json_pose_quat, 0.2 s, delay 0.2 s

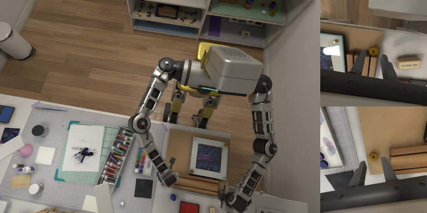R 542 -117 59, 0 0 -100, -12 99 0, 36. L 587 201 59, 0 0 -100, 100 -9 0, 36. Base. Camera 485 -182 1145, -30 -4 -95, -19 98 1
{"right": {"position": [0.542, -0.117, 0.059], "rotation": [0.000, 0.059, -0.998, -0.001], "gripper": 0.036}, "left": {"position": [0.587, 0.201, 0.059], "rotation": [0.000, 0.739, 0.674, -0.002], "gripper": 0.036}, "base": [0.000, 0.000, 0.000]}

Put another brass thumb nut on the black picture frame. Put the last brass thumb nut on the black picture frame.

{"right": {"position": [0.542, -0.117, 0.025], "rotation": [0.001, 0.058, -0.998, 0.000]}, "left": {"position": [0.586, 0.203, 0.024]}}
